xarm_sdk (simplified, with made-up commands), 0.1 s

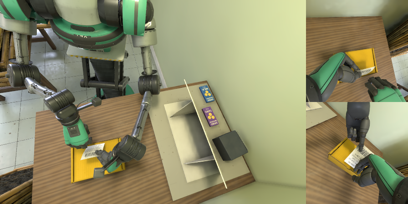R 459 37 976, -13 -4 -99, 94 30 -14, 10, tips 15 34 124, 21 59 125, 4 59 125, -12 60 122, -27 62 110. L 532 98 998, -35 -75 -56, -69 -20 69, 0, tips 15 -38 125, 17 -49 125, 6 -45 64, -10 -43 57, -21 -41 52. Base. Camera 565 241 1606, -41 10 -91, -3 99 12
right.set_servo_cartesian([458.6, 36.8, 976.0, -172.0, -0.3, 107.8])
right.set_gripper_position(92)
right.move_thumb(14.9, 33.8, 124.4)
right.move_index(20.9, 59.1, 125.0)
right.move_middle(4.2, 59.3, 125.3)
right.move_ring(-12.4, 60.2, 121.7)
right.move_little(-27.2, 62.1, 109.6)
left.set_servo_cartesian([532.2, 97.5, 998.4, 129.1, -26.5, -45.3])
left.set_gripper_position(0)
left.move_thumb(15.0, -38.4, 124.6)
left.move_index(17.2, -49.0, 124.8)
left.move_middle(6.4, -44.7, 64.0)
left.move_ring(-9.6, -42.6, 57.2)
left.move_little(-21.5, -41.0, 52.2)
base.move(0.0, 0.0, 0.0)

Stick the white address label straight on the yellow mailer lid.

right.set_servo_cartesian([458.5, 36.9, 976.1, -172.0, -0.3, 107.8])
right.move_thumb(14.6, 33.6, 124.0)
right.move_middle(4.2, 59.5, 125.4)
right.move_ring(-12.4, 60.9, 121.8)
right.move_little(-27.3, 62.0, 109.7)
left.set_servo_cartesian([534.0, 97.6, 989.3, 129.1, -26.4, -45.2])
left.move_thumb(16.8, -47.1, 122.2)
left.move_index(17.9, -44.7, 123.1)
left.move_middle(6.4, -44.8, 64.0)
left.move_ring(-9.7, -42.8, 57.1)
left.move_little(-21.2, -41.0, 52.1)
